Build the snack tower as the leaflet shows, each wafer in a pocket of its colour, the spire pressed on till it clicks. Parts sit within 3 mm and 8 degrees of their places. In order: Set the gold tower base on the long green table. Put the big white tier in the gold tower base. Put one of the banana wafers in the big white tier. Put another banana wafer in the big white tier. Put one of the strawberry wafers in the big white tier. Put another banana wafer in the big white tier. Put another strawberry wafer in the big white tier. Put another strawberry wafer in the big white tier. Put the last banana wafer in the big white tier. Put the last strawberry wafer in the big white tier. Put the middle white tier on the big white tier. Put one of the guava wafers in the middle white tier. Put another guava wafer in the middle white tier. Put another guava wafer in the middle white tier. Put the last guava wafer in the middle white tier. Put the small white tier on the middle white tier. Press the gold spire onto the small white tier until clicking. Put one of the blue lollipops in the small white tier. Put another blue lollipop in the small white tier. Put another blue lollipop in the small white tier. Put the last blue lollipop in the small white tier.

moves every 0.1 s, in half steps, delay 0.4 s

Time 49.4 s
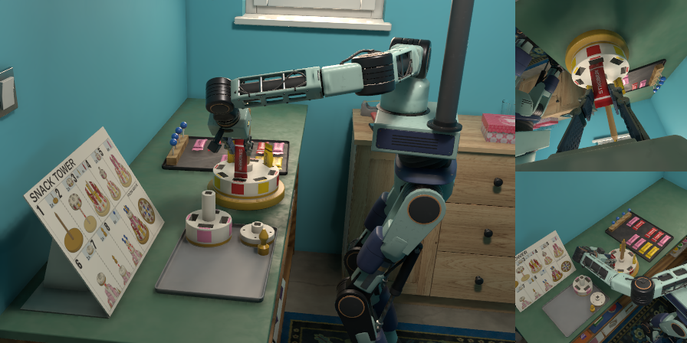C522 R486635638516571569403500522035e562570586

R500528500
R500534500
R500536500
R500536500499500502500
R500530500
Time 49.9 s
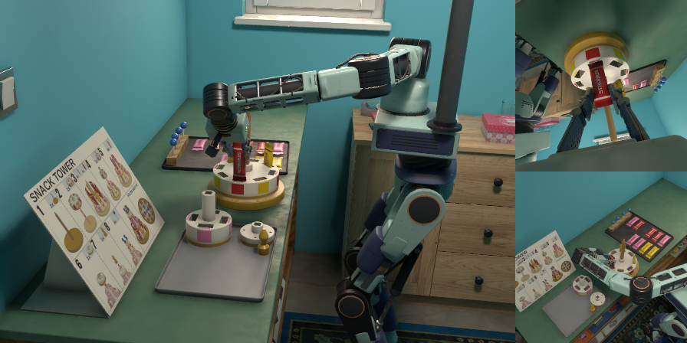C522 R485639637516570570403500523035e560573587

R500520500
R500510500
R500504500
hold
hold
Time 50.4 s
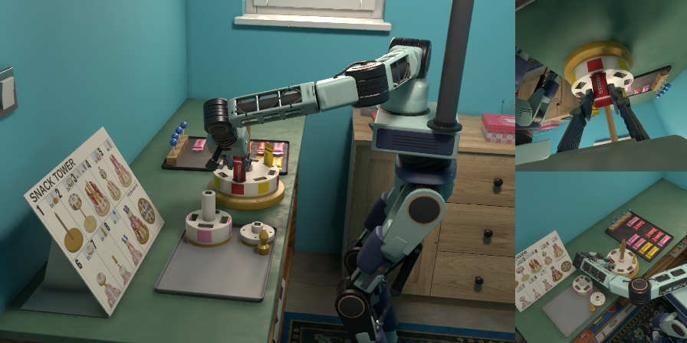C522 R485648638516570570403500523035e559578587

R500502500500500500510
hold
hold
hold
R498490490
R493470471
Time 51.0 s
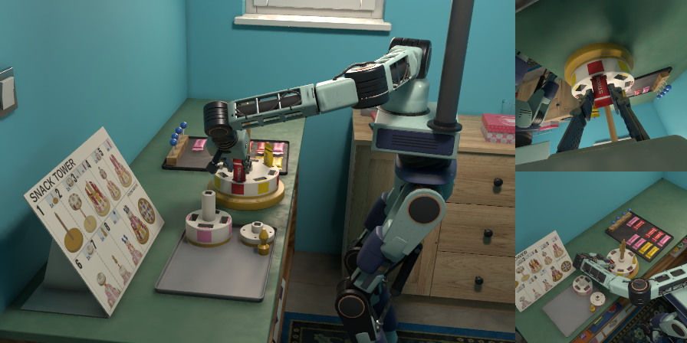C522 R485649638516570570403500523041e559578587

R497450462494500501500e507472498
R509440466485498503500e523450490
R532438490478498505500e547428484
R555442521474498507500
R567456544469498506500
